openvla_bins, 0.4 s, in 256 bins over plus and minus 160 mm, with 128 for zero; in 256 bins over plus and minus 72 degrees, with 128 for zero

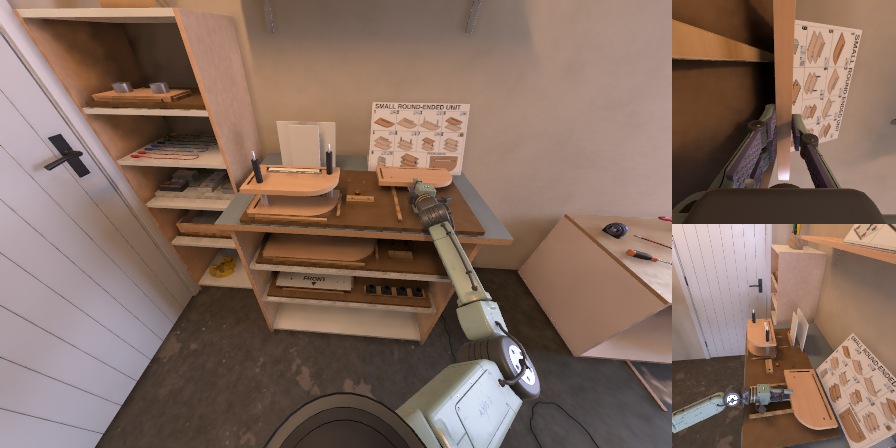R 300 -148 846, 9 -53 84, 1 -85 -53, 18. Base. Head 5 40. Camera 489, 0 -77 -64

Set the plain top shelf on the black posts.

105 107 82 137 128 127 0 128 128 128 128 128
